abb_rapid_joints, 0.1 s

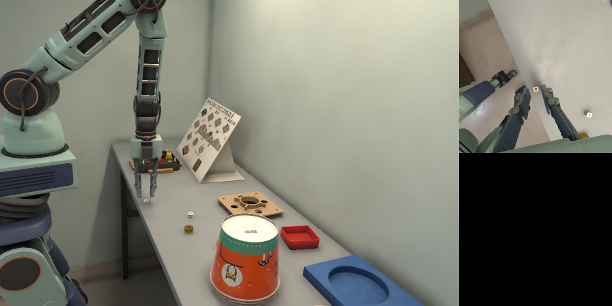R joints 29 42 39 138 -74 26 4, 342 44 50, 0 1 -100, 95 -32 0, 28. Torso joints 416. Base. Camera -97 -957 543, 58 75 -31, 80 -59 7
MoveAbsJ [28.6,41.9,39.2,137.7,-74.3,25.6,3.9], vmax, fine, tool0;
g_MoveTo 28.1;
Set_torso [416.2];
Set_base [0.0,0.0,0.0];

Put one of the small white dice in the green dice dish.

MoveAbsJ [27.5,42.5,38.0,137.4,-75.7,25.3,5.4], vmax, fine, tool0;
Set_base [0.0,0.1,0.0];
